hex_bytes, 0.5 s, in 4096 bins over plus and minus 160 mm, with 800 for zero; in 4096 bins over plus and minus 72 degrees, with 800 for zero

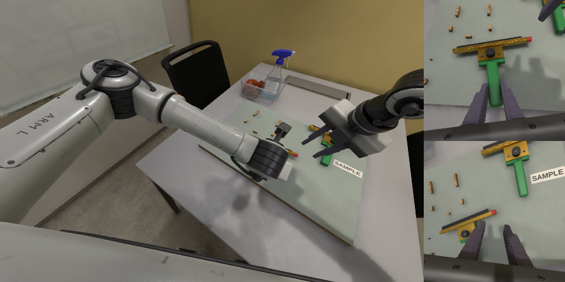R 322 379 286, -2 95 31, 51 27 -81, 40. L 165 449 268, 25 85 47, 88 0 -48, 27. Base. Camera 523, 0 77 64, 100 0 0

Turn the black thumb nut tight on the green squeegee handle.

800800800800800800AFA7387FE8A68028DA7FEDD6800800800
